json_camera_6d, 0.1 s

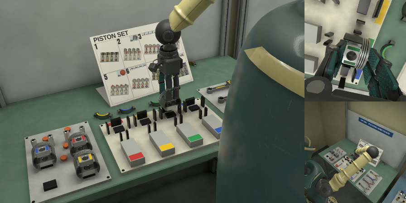R 63 -35 1139, 4 85 52, -38 -47 80, 45. Base. Camera 675, -5 -85 -52
{"arm": {"position": [0.063, -0.035, 1.139], "rotation": [-0.923, 0.234, -0.305, -0.381, -0.468, 0.797], "gripper": 0.045}, "base": [0.000, 0.000, 0.000]}

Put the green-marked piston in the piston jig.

{"arm": {"position": [0.064, -0.022, 1.146], "rotation": [-0.924, 0.231, -0.306, -0.381, -0.469, 0.796], "gripper": 0.035}, "base": [0.000, 0.000, 0.000]}
